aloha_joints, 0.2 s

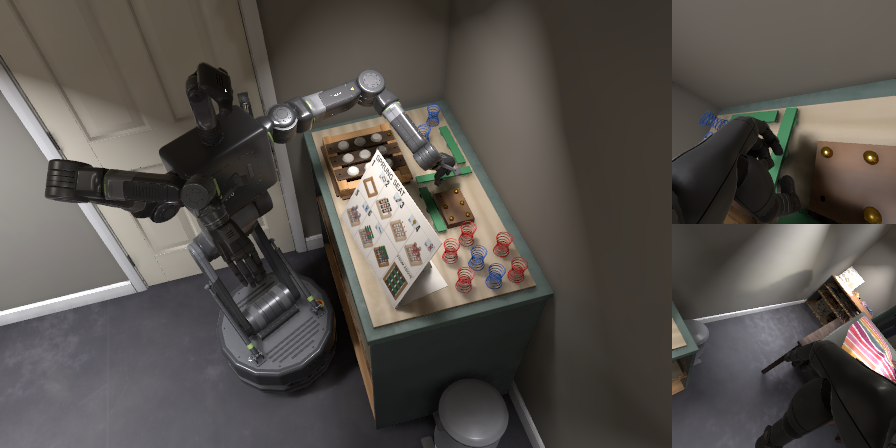R joints -10 146 39 114 -63 58 -124, 399 -175 463, 0 0 -100, 100 0 0, 96, tips 15 -12 123, 21 106 124, 4 106 125, -13 107 122, -28 104 102. L joints 72 83 -93 89 52 -83 117, 343 641 85, 0 0 -100, 19 -98 0, 16, tips 17 -25 106, 18 -68 107, 6 -43 74, -10 -41 66, -21 -39 60. Torso joints 371. Base. Camera 1188 -463 1607, -50 36 -79, 66 75 -8
[1.250, 1.448, -1.626, 1.556, 0.915, -1.449, 2.034, 0.17, 0.017, -0.025, 0.106, 0.018, -0.068, 0.107, 0.006, -0.043, 0.074, -0.010, -0.041, 0.066, -0.021, -0.039, 0.060, -0.169, 2.540, 0.674, 1.994, -1.104, 1.010, -2.166, 1.00, 0.015, -0.012, 0.123, 0.021, 0.106, 0.124, 0.004, 0.106, 0.125, -0.013, 0.107, 0.122, -0.028, 0.104, 0.102, 0.371, 0.000, 0.000, 0.000]

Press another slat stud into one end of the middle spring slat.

[1.302, 1.329, -1.660, 1.426, 0.900, -1.357, 1.890, 0.16, 0.016, -0.025, 0.106, 0.018, -0.069, 0.107, 0.006, -0.044, 0.073, -0.010, -0.041, 0.066, -0.021, -0.039, 0.059, -0.168, 2.540, 0.676, 1.990, -1.100, 1.014, -2.170, 1.00, 0.015, -0.012, 0.123, 0.021, 0.106, 0.124, 0.004, 0.106, 0.125, -0.013, 0.107, 0.122, -0.028, 0.104, 0.102, 0.370, 0.000, 0.000, 0.000]
